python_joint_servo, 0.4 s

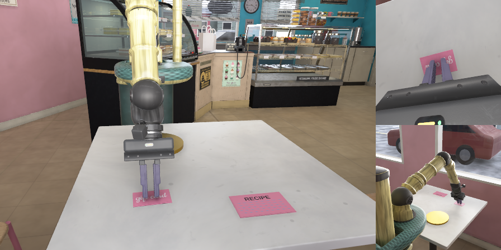R joints 3 65 2 83 -12 7 9, 717 -12 17, 42 0 -91, 0 -100 0, 15. Torso joints 665. Camera 1233 -24 360, -93 17 -33, 17 98 2
arm.servo_j([0.048, 1.137, 0.043, 1.452, -0.202, 0.119, 0.158])
arm.gripper.move(0.015)
torso.move(0.665)

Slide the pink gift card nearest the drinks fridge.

arm.servo_j([0.137, 1.198, 0.095, 1.319, -0.233, 0.168, 0.096])
